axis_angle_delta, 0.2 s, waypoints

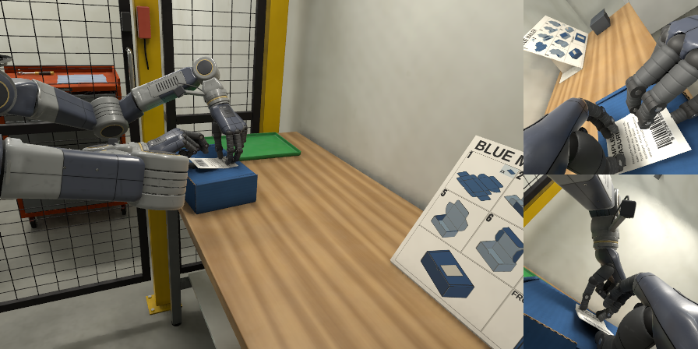R 523 145 959, 80 11 -58, 58 5 81, 34, tips 16 20 123, 24 69 125, 6 70 125, -10 41 62, -22 40 55. L 605 158 944, 1 0 -100, -28 96 0, 29, tips 16 -25 125, 23 -69 125, 7 -69 125, -10 -40 66, -22 -39 59. Base. Camera 288 -752 1321, 39 83 -40, 91 -40 6

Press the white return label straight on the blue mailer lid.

right position: -0.3 0.0 0.1; rotation: -0.11 0.73 0.67 0.3; gripper: 4.0; thumb: -0.1 -0.6 -0.1; index: 0.0 -0.1 0.0; middle: 0.0 0.0 0.0; ring: 0.0 0.0 0.2; little: 0.1 -0.1 0.4
left position: -0.1 0.0 -0.8; rotation: -0.21 0.98 -0.06 0.4; gripper: 3.0; thumb: 0.0 -0.1 0.0; index: 0.0 0.0 0.0; middle: -0.1 -0.1 0.0; ring: -0.1 0.0 0.0; little: 0.0 0.0 0.0
base: 0.0 0.0 0.0
